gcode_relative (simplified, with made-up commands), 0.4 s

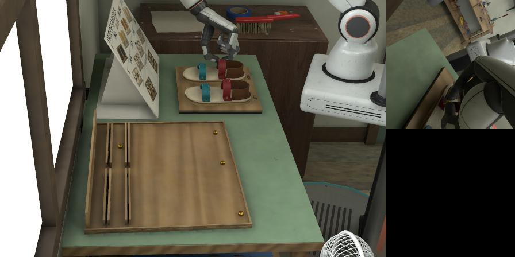R 486 16 49, -14 35 -93, -91 -41 -2, 0, tips 24 52 155, 26 79 157, 10 64 89, -14 61 80, -31 60 72. Base. Camera 86 1765 923, 23 -81 -54, -96 -29 4

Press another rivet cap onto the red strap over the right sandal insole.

G91 G1 X-0.4 Y-0.7 Z-5.2 A-0.3 B-0.8 C-0.1 S0.0
